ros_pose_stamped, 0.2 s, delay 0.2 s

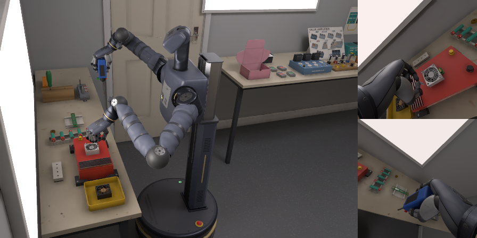R 421 -225 322, 4 -3 -100, 99 -10 4, 35, tips 16 17 124, 21 67 126, 4 67 126, -12 54 120, -28 60 109. L 494 190 139, 0 0 -100, -100 -8 0, 0, tips 18 -35 107, 19 -54 108, 7 -44 66, -10 -41 59, -22 -41 54. Camera 575 1500 1041, -29 -81 -51, -95 30 7
right_pose: {position: {x: 0.4209, y: -0.2250, z: 0.3223}, orientation: {x: 0.742, y: 0.670, z: 0.006, w: 0.025}}
right_gripper: {position: 0.0355}
right_thumb: {thumb_x: 0.0163, thumb_y: 0.0166, thumb_z: 0.1240}
right_index: {index_x: 0.0210, index_y: 0.0669, index_z: 0.1261}
right_middle: {middle_x: 0.0035, middle_y: 0.0672, middle_z: 0.1255}
right_ring: {ring_x: -0.0121, ring_y: 0.0538, ring_z: 0.1196}
right_little: {little_x: -0.0276, little_y: 0.0603, little_z: 0.1091}
left_pose: {position: {x: 0.4936, y: 0.1898, z: 0.1391}, orientation: {x: -0.734, y: 0.680, z: 0.001, w: 0.002}}
left_gripper: {position: 0.0000}
left_thumb: {thumb_x: 0.0175, thumb_y: -0.0353, thumb_z: 0.1068}
left_index: {index_x: 0.0187, index_y: -0.0541, index_z: 0.1084}
left_middle: {middle_x: 0.0068, middle_y: -0.0440, middle_z: 0.0659}
left_ring: {ring_x: -0.0098, ring_y: -0.0414, ring_z: 0.0591}
left_little: {little_x: -0.0215, little_y: -0.0408, little_z: 0.0537}

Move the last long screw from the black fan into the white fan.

right_pose: {position: {x: 0.4205, y: -0.2247, z: 0.3235}, orientation: {x: 0.741, y: 0.671, z: 0.006, w: 0.025}}
right_gripper: {position: 0.0200}
right_thumb: {thumb_x: 0.0176, thumb_y: 0.0576, thumb_z: 0.1100}
right_index: {index_x: 0.0200, index_y: 0.0410, index_z: 0.1162}
right_middle: {middle_x: 0.0048, middle_y: 0.0505, middle_z: 0.1185}
right_ring: {ring_x: -0.0115, ring_y: 0.0526, ring_z: 0.1193}
left_pose: {position: {x: 0.4942, y: 0.1819, z: 0.1311}, orientation: {x: -0.733, y: 0.680, z: -0.006, w: 0.009}}
left_thumb: {thumb_x: 0.0174, thumb_y: -0.0401, thumb_z: 0.1047}
left_index: {index_x: 0.0192, index_y: -0.0500, index_z: 0.1062}
left_middle: {middle_x: 0.0068, middle_y: -0.0440, middle_z: 0.0658}
left_ring: {ring_x: -0.0098, ring_y: -0.0415, ring_z: 0.0590}
left_little: {little_x: -0.0208, little_y: -0.0401, little_z: 0.0545}
